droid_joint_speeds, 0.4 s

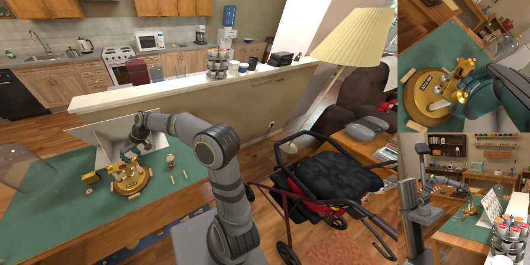R joints 1 24 30 89 24 52 -71, 456 270 166, 1 -2 -100, 11 99 -2, 28, tips 13 19 104, 20 60 105, 5 59 105. Torso joints 532. Base. Camera 17 129 660, 68 -27 -68, -37 -93 0

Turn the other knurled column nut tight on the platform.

[-0.25, 0.67, 0.11, -1.00, -0.42, 1.09, -0.77, 0.80, 0.001, 0.017, 0.000, 0.001, -0.020, 0.001, 0.000, -0.013, 0.000, 0.000, 0.000, 0.000, 0.000]
